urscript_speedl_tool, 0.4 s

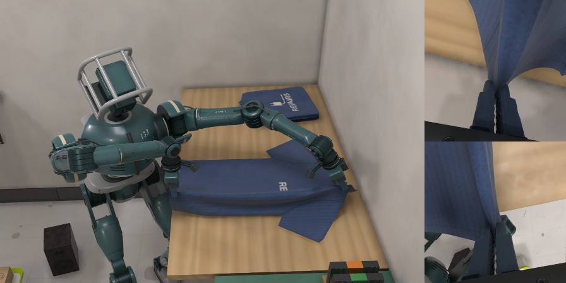R -177 1161 1249, -1 100 -1, 3 -1 -100, 4. L 440 1158 1260, 48 88 0, -3 2 100, 5. Base. Camera 2079, -2 60 80, 100 3 0

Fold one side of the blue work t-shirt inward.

speedl(in_tool([-0.048, 0.035, -0.126, -0.19, 0.01, -0.06]), a=5) # right
rq_move(240) # right
speedl(in_tool([-0.021, 0.007, -0.134, 0.12, 0.00, -0.14]), a=5) # left
rq_move(255) # left
set_base([0.000, 0.000, 0.000])
